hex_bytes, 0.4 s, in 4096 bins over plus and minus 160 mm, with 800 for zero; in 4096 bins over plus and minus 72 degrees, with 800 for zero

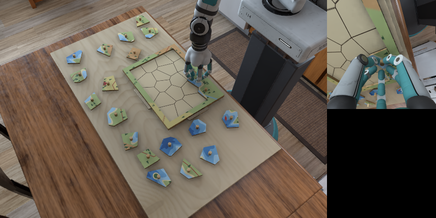R 128 851 698, 1 99 -14, 66 -12 -74, 24, tips 0 -20 147, 19 -7 147, 12 16 146, -12 16 147, -19 -6 146. Base. Camera 907, -1 85 53, 100 1 0

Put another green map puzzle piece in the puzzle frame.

5427696B480A82B73CD97800800800800800800800800800800800800800800800800800800
